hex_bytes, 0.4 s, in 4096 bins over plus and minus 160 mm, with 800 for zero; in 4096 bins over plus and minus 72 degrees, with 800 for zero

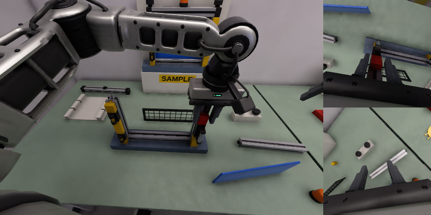R 445 236 263, 11 91 40, 84 13 -53, 48. L 122 277 232, 0 100 -1, -100 0 5, 37. Base. Head 15 45. Camera 478, 0 71 71, 100 0 0

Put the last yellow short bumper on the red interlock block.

7DA74F8787FB8067ED90684380B75E800800800AA8800800800800800
